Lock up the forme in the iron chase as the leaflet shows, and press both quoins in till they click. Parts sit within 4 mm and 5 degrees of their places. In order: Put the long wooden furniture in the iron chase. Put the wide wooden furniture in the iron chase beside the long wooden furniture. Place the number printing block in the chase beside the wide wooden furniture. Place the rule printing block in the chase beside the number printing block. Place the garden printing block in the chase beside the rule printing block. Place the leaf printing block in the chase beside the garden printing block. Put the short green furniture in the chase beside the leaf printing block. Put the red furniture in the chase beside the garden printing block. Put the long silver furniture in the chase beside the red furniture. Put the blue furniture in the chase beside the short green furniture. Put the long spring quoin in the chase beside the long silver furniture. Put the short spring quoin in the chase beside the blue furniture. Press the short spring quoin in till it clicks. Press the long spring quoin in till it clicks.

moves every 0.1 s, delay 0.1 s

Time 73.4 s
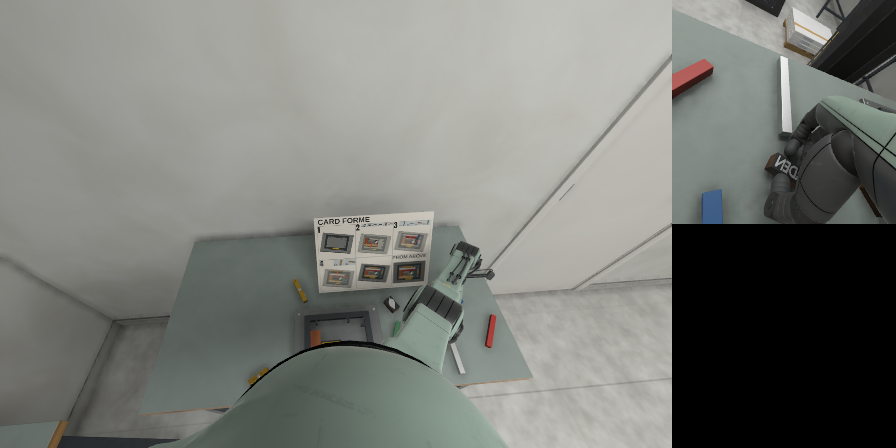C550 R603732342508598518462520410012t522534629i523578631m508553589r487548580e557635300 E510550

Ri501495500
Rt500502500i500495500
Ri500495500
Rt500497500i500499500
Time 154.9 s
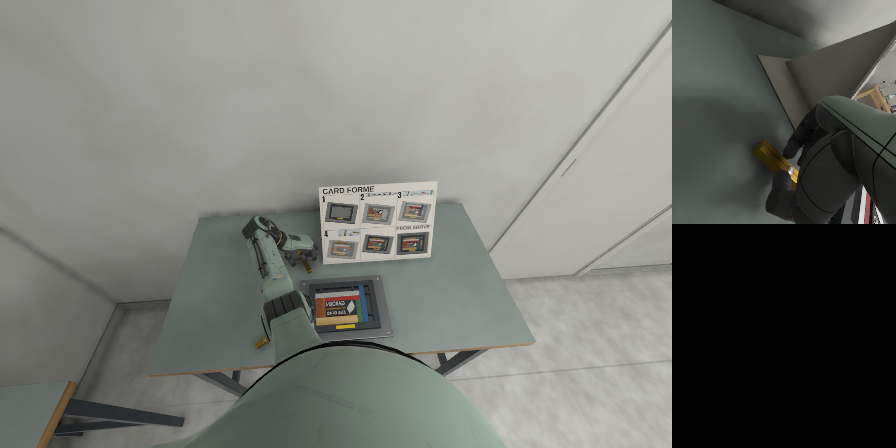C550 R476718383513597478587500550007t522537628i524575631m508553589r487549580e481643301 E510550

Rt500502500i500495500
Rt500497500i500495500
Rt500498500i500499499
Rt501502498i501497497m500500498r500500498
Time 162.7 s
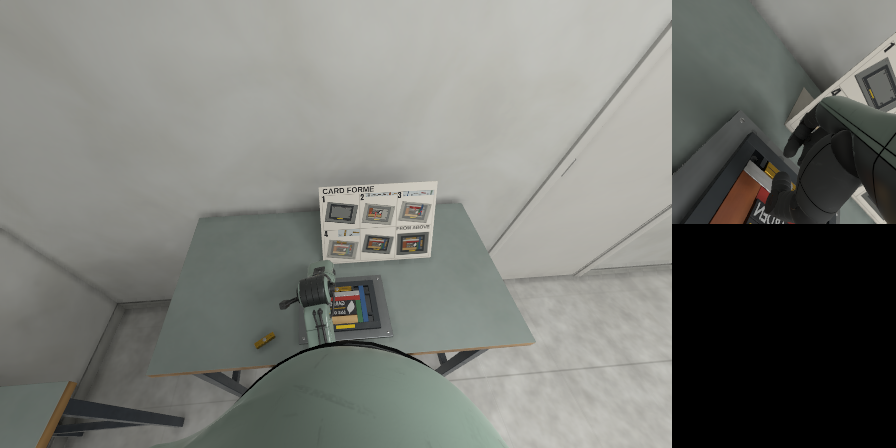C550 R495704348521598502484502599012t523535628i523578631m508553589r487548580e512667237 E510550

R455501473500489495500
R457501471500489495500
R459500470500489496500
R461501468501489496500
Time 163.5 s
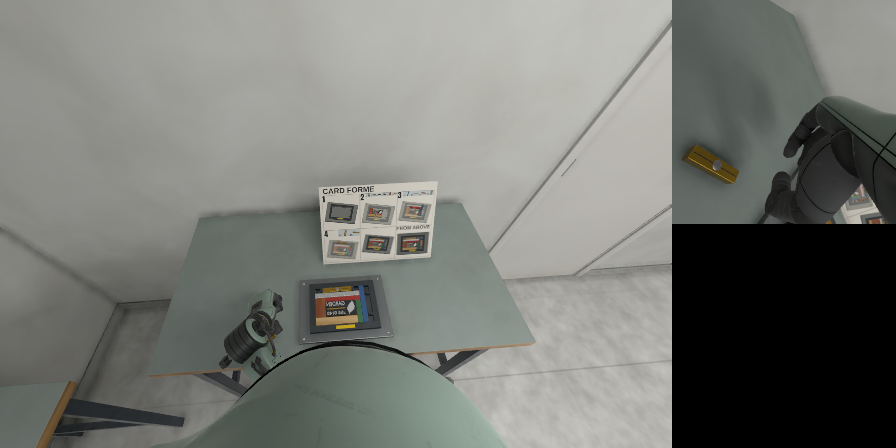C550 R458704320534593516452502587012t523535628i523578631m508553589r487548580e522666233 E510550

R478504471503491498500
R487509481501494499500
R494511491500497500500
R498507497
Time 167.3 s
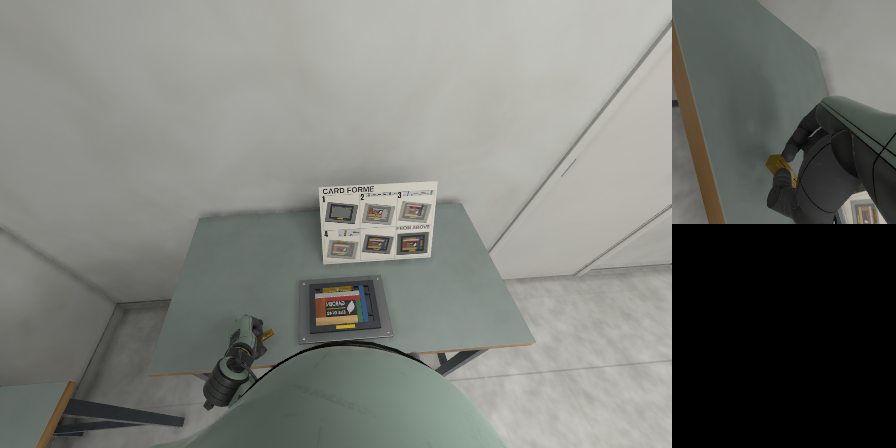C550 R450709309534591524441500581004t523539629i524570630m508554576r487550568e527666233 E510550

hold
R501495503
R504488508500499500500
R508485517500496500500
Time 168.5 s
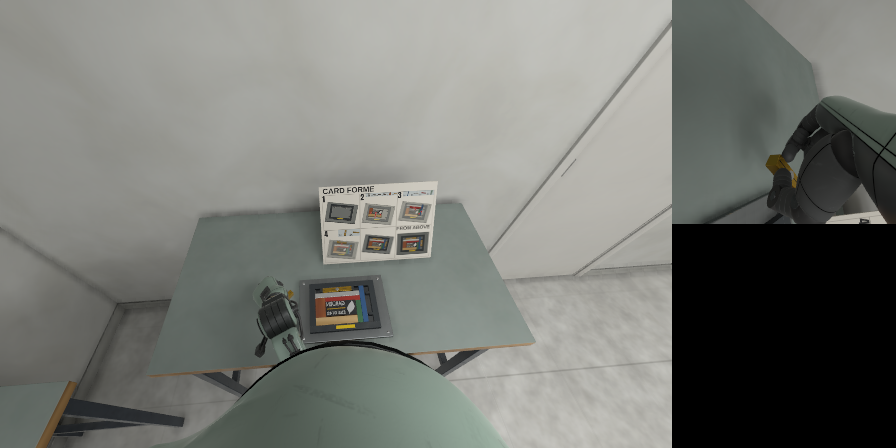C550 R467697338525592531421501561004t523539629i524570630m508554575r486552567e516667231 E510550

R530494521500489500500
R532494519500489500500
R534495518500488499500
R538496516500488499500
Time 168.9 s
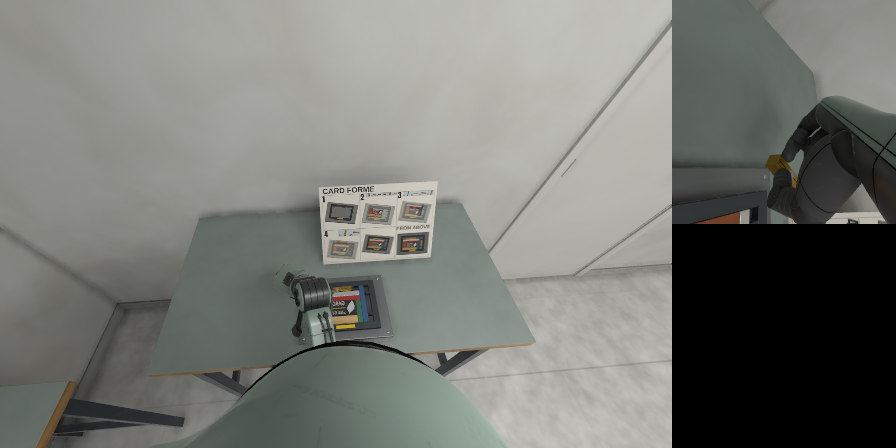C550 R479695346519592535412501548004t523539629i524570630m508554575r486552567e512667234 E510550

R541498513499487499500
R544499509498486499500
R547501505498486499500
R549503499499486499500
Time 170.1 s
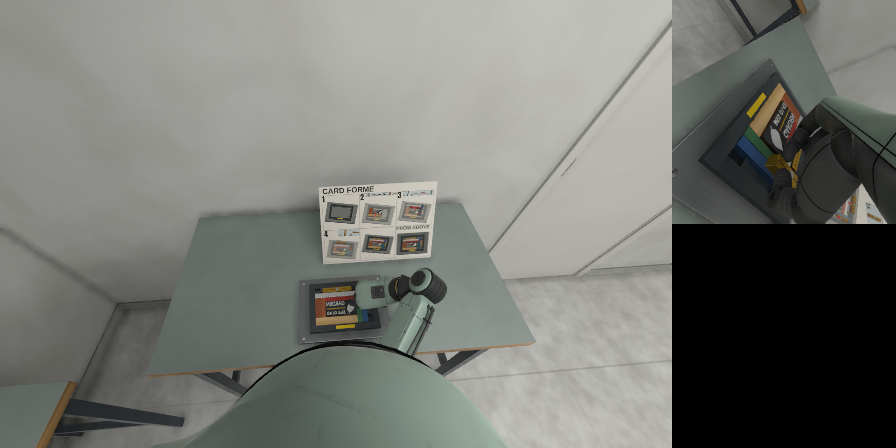C550 R533704338499593538400502492004t523539629i524570630m508554575r486552567e518667253 E510550

R501507499
hold
hold
hold
R500502500498499499500
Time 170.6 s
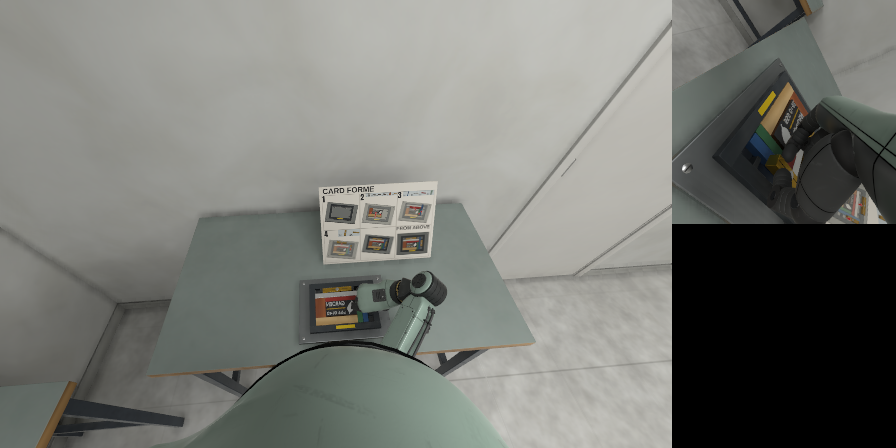C550 R534707337499593537400503492004t523539629i524570630m508554575r486552567e518667253 E510550

R500504501
R500506501499499499500
R500507500
R500504501
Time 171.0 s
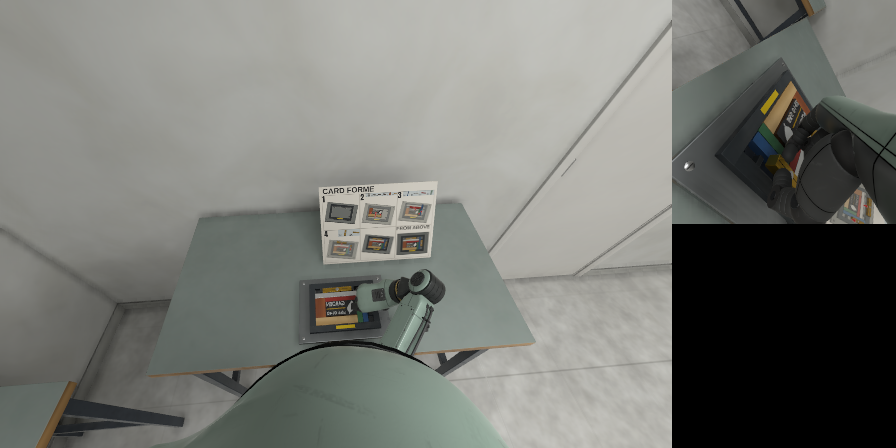C550 R534710337500594535401504490004t523539629i524570630m508554575r486552567e518667254 E510550

R500501502
R499501502
R499503501
R500505500
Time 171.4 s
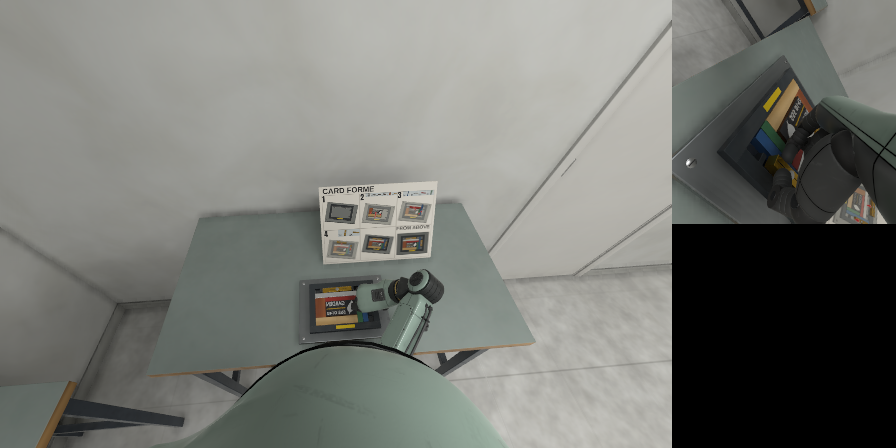C550 R534711338500594535401504490004t523539629i524570630m508554575r486552567e518666254 E510550

R500504499
R500502500
hold
hold
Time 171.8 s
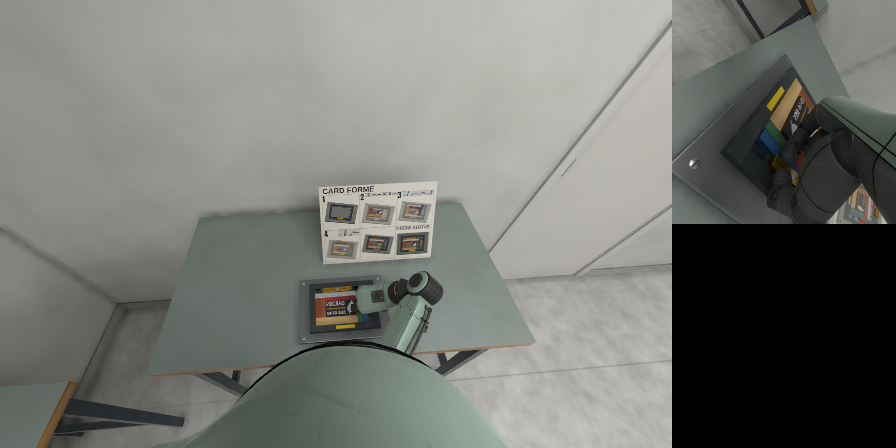C550 R534712338500594535401504490003t523540628i524570630m508554575r486552567e518667254 E510550

R500500500t500505498i501496498
Rt500502499i500498499
Rt500499500i500501500
hold
Rt500499500i500502500
Rt500498500
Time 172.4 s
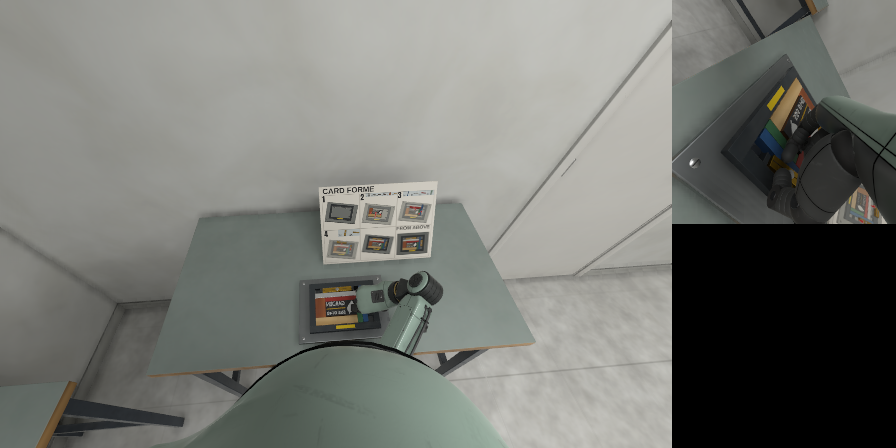C550 R534712338500594535401504490004t523539629i524570630m508554575r486552567e518667254 E510550

Rt500497500i499503500
Rt500498500
hold
Ri500501500
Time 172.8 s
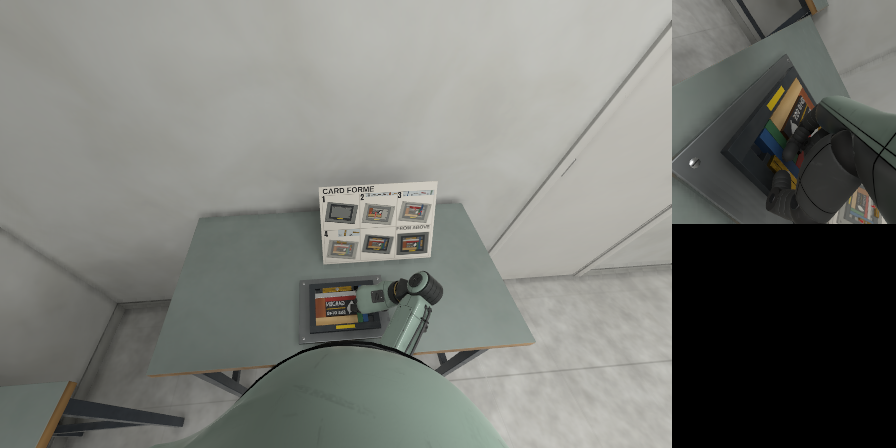C550 R534712338500594535401504490008t523537628i524573630m508554575r486552567e518667254 E510550

hold
hold
R500499500
R500496500
R500492500i500502500m500499505r500498504
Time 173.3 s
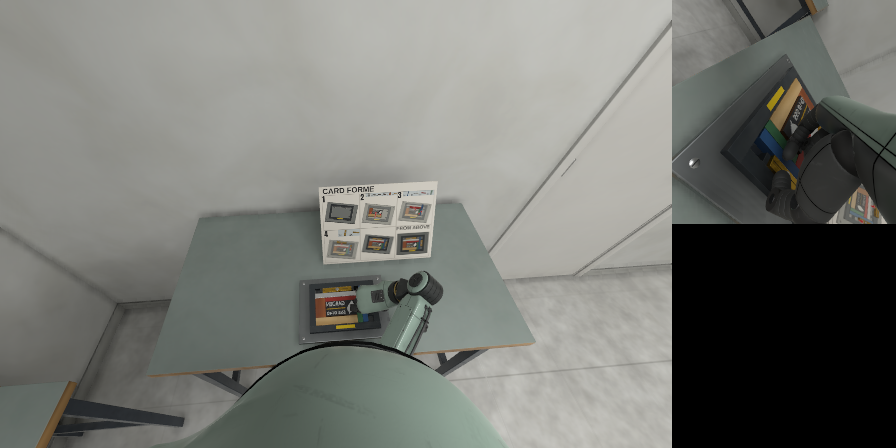C550 R534712338500594535401504490008t523537629i524574630m508554575r486552567e518667254 E510550

R500489500m500499507r501497507
R500487500499500501500m500500507r501497509
R500487500m500500507r501498508
R500488500500500500500m499500507
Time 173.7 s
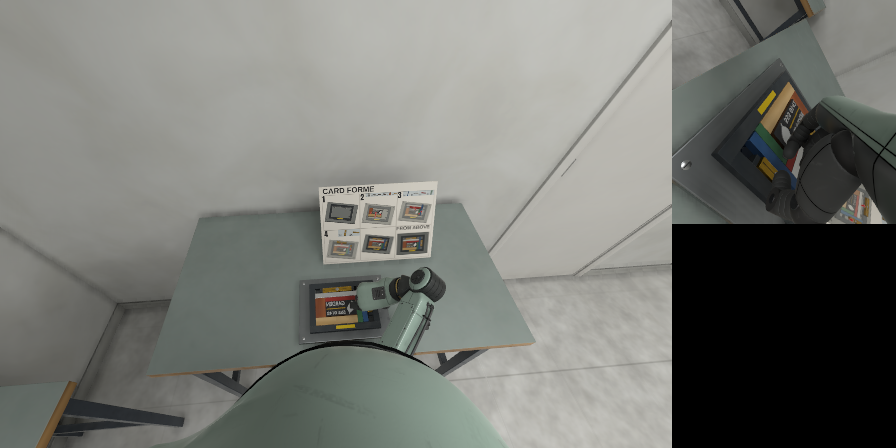C550 R534706338500594535401503490009t523537629i524575630m508553582r487549575e519666255 E510550

R500493500r500500503
Rt500501500m500500504
hold
Rr500500501
R500501501499501500500i500499500
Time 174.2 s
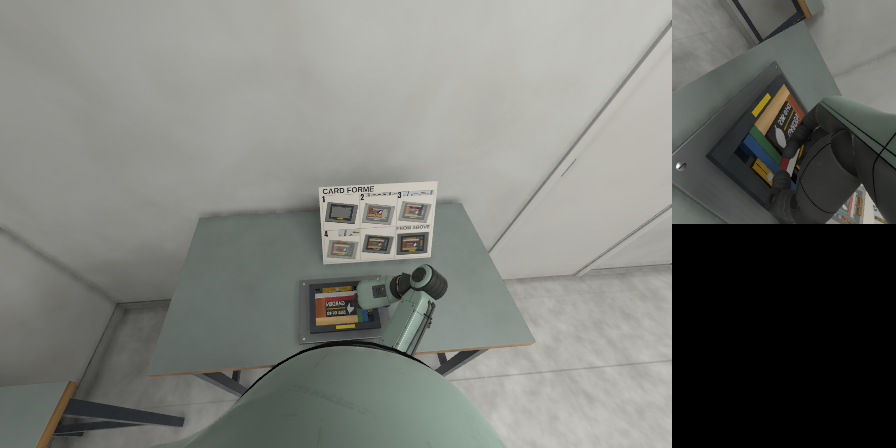C550 R534704338500594535401504490008t523537628i524576630m508553589r487549579e519666255 E510550

R500503503497505501500t499504500i500495500
R500505505495509502500
R500506507494510501500i500495500
R500507507494511501500t500502500i500495500
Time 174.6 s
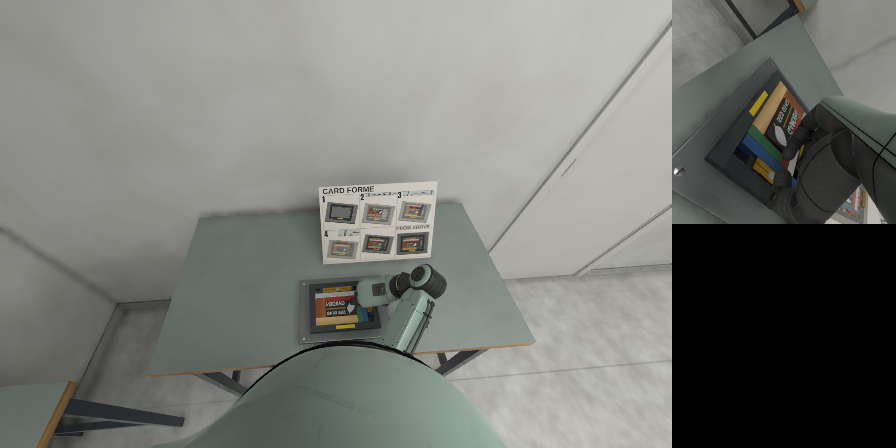C550 R534705339501595531400502497004t522540628i524572630m508553590r487548580e519666256 E510550

R501507507494511502500t500502500i500495500
R501506506494510502500t500503500i500495500
R500507503497506501500t500504500i500495500
R500508500t500504500i500496500
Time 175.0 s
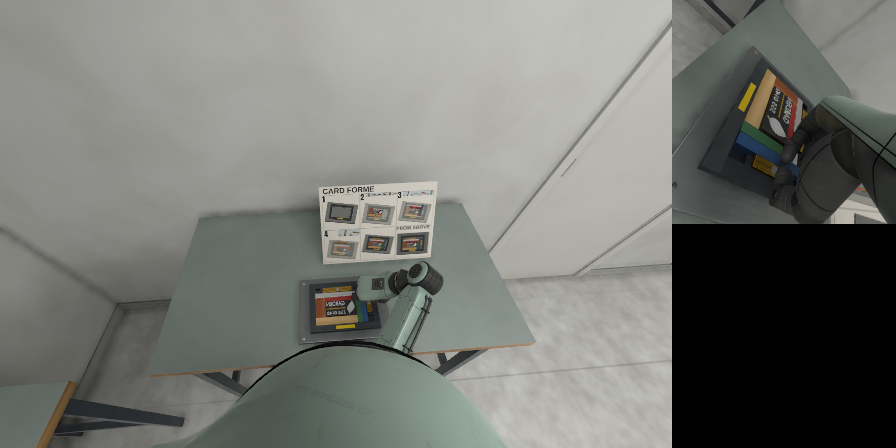C550 R535709342503598520401500514000t522543629i525566631m508553590r487548580e520666258 E510550

R500508499t500504500
R500506500t500504500
R500506500t500504500i500499500
R500507500t501501499i501498499
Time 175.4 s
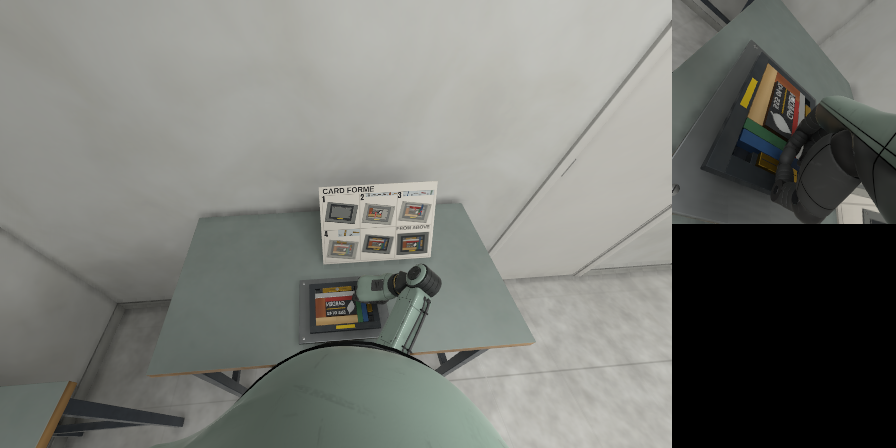C550 R535712342503598520401500515000t522547629i525563631m508553590r487548580e520666258 E510550

R500508500t501505496i501494497m500500497r500500498
R500511500t502510494i502489495m500499496r500500496
R501512499t502513493i502487494
R501513499m500500496r500500496
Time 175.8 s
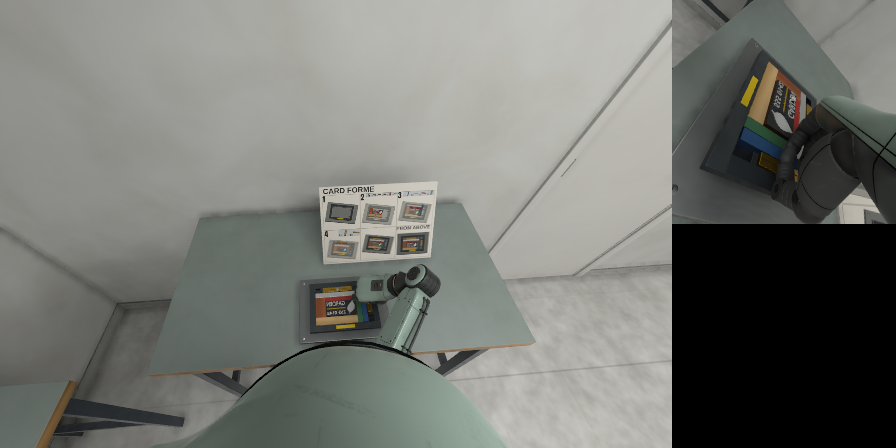C550 R534713342503598521401500515000t522548627i526562628m508553587r487549578e520666258 E510550

Rm500500496r500500497
R502512498m500500496r500500497
R502508498m500500496r500500497
R502503498m500500496r500501497
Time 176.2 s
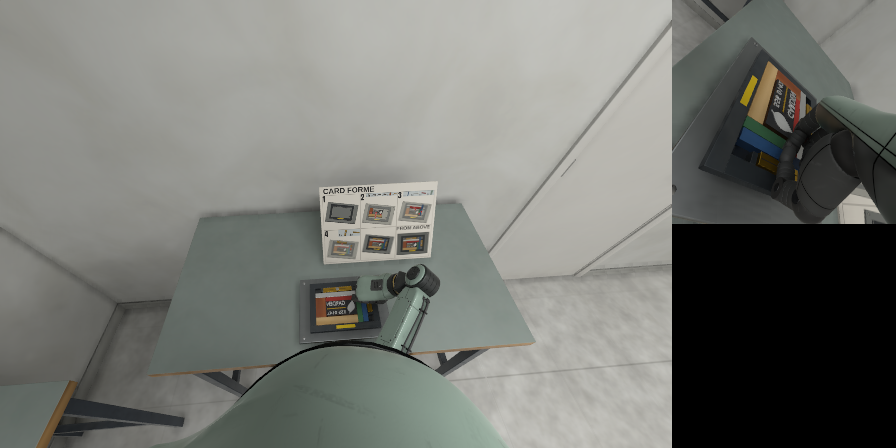C550 R534713343503598520401500515000t523549626i526562628m508552583r487549574e521666259 E510550

R502497498m500500496r500501497
R501491498m500500497r500501497
R500486499t502513493i502488493m500501497
R500484500t502514493r499501498
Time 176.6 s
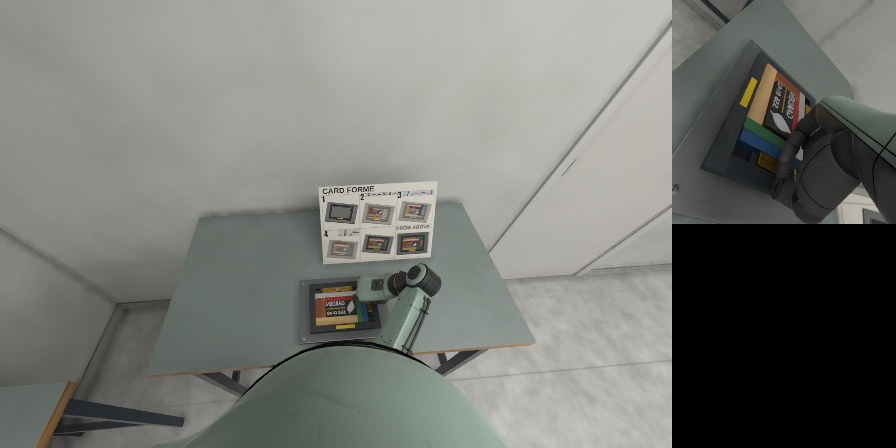C550 R534711342503598520401500515000t522548628i526561629m508552578r487550570e520666258 E510550

R500485500m500501498r499502499
R500487500m500501499r500502499
R500493500r500501499
R500498500i502489493
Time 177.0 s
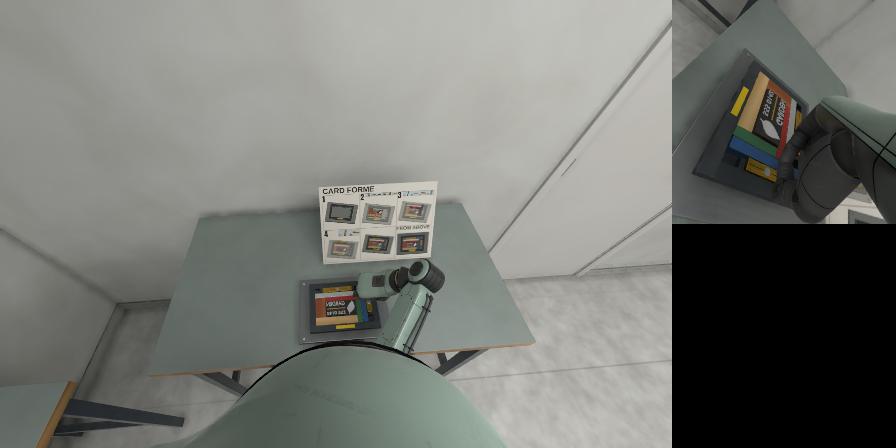C550 R535704342503598520401500515000t522548628i525561630m508554575r486551568e521666259 E510550

Rm500500501
hold
Rt502512493r500500501
Ri501489494
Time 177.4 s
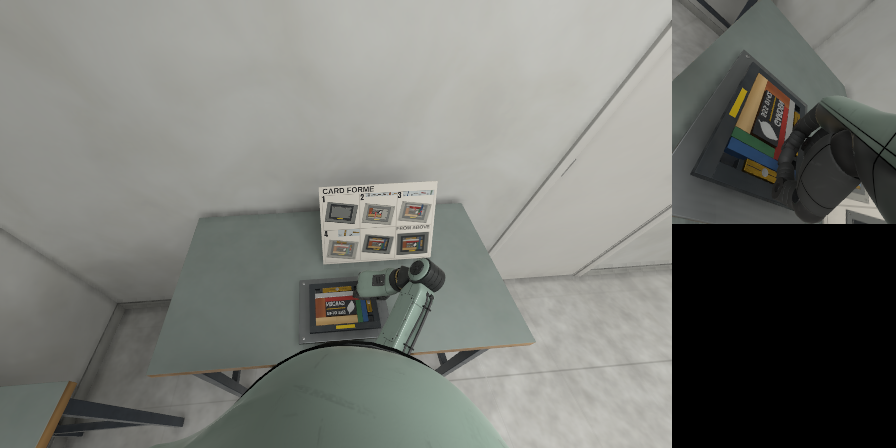C550 R534704342503598520401500515000t522549628i527561630m508554576r486552567e521666259 E510550

hold
hold
Ri502490494m500500501
Rt503511494i502490494
hold
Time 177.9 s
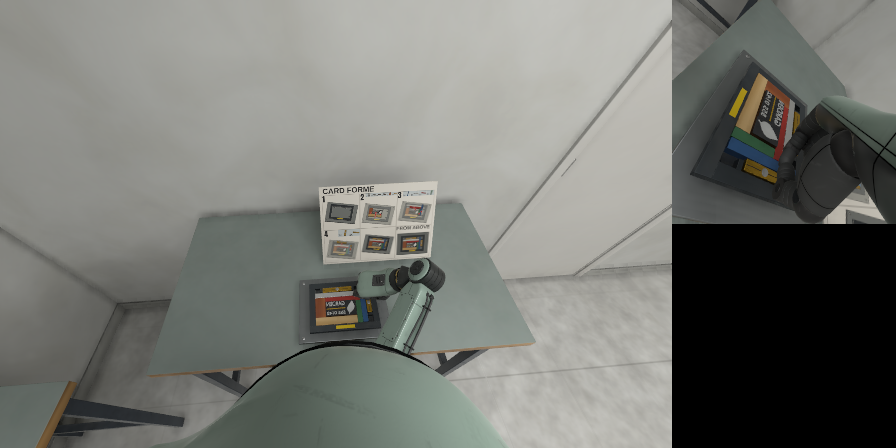C550 R534704342503598520401500515000t521549628i525561630m508554577r486552568e521666259 E510550

Rt503512493
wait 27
R493495503499500500500
R486491507498500500500
R477493511497500500500
R469497515497500501500
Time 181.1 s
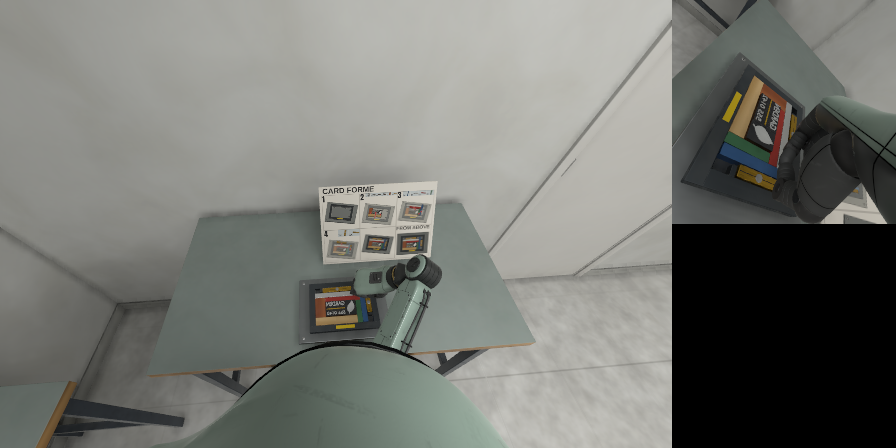C550 R530702344503598518401500515000t521549628i525561630m508554577r486552568e520665261 E510550

R465502516496500501500
R464506516495500501500
R467511515496500501500
R471515513497500501500
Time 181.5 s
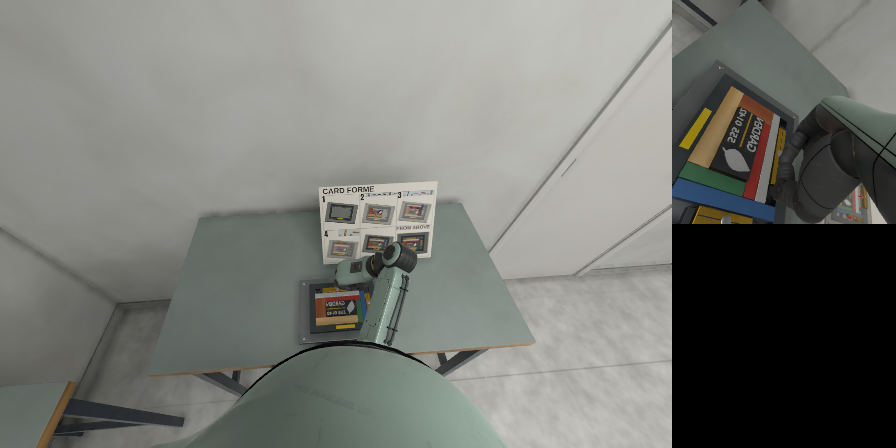C550 R517703349503599512401501515000t521549628i525561630m508554577r486552568e518665264 E510550

R482518508498500501500
R492518503499500501500
R497514501
R499509500
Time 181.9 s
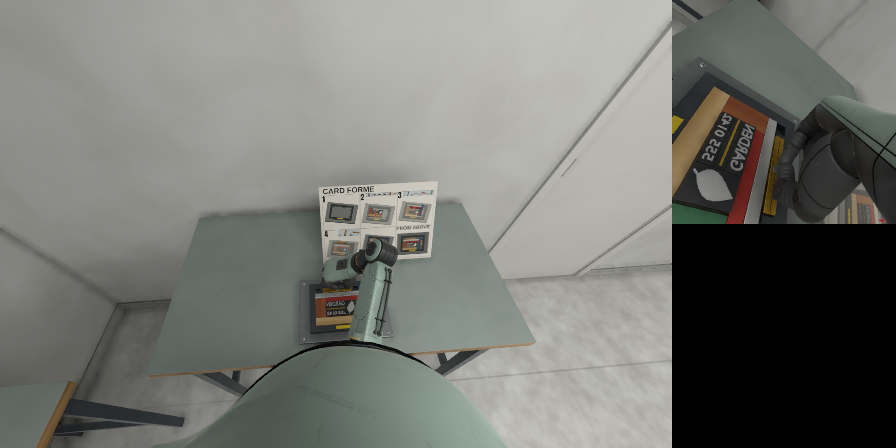C550 R508710353502600508401501514000t521549628i525561630m508554577r486552568e517664267 E510550

R500507500
R501506500
R501508499t503513493i502488493
R501510499t503514492m500500499
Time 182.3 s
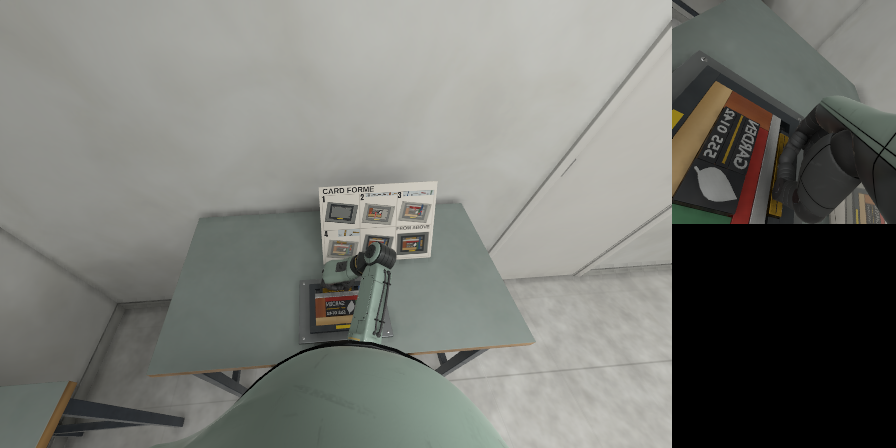C550 R508713354501600509401500514000t521549628i526561629m508554577r486552568e517664267 E510550

R501512499i502488493
R501514498r500500499
hold
hold
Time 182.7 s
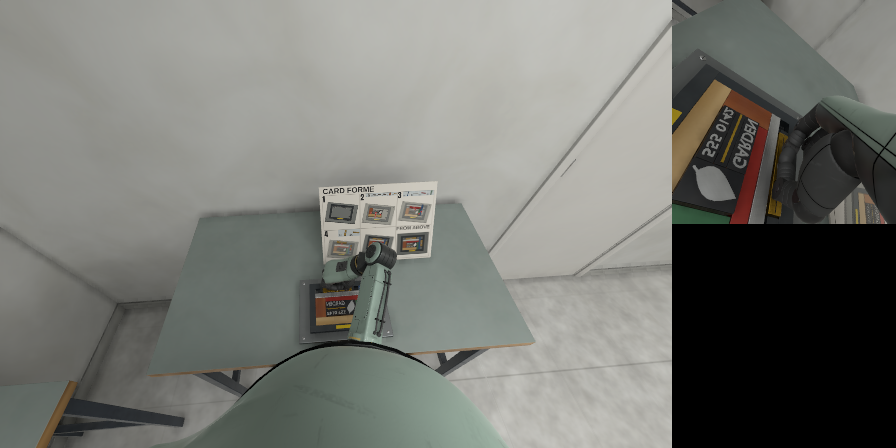C550 R508713354501600509401500515000t522549627i526561628m508554576r486552568e517664268 E510550

R501509498
R501504498
R500498498
R500492498
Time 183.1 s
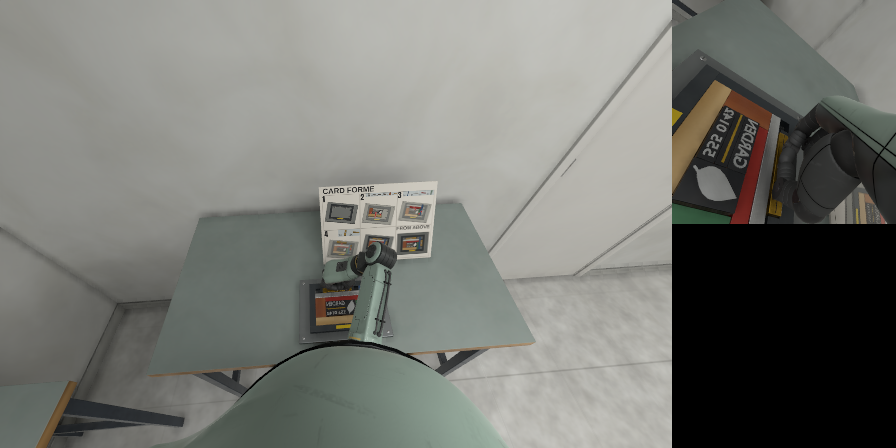C550 R508713354501600508401500515000t522549628i526561629m508554576r486552567e517664267 E510550

R500486499
R500484500
R500484500
R500487500
